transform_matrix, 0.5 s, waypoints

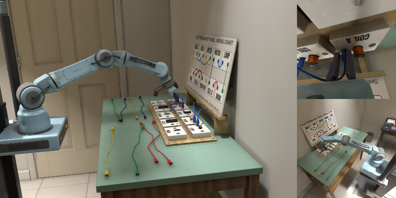R 814 191 854, 44 1 -90, 0 100 1, 16. Base. Camera 468 -1476 1304, 11 96 -25, 99 -12 -6
matrix: -0.899 0.000 0.437 0.814 0.004 1.000 0.008 0.191 -0.437 0.009 -0.899 0.854; gripper: 0.016
base: 0.000 0.000 0.000

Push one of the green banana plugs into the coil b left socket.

matrix: -0.954 0.019 0.299 0.780 0.022 1.000 0.006 0.192 -0.299 0.012 -0.954 0.896
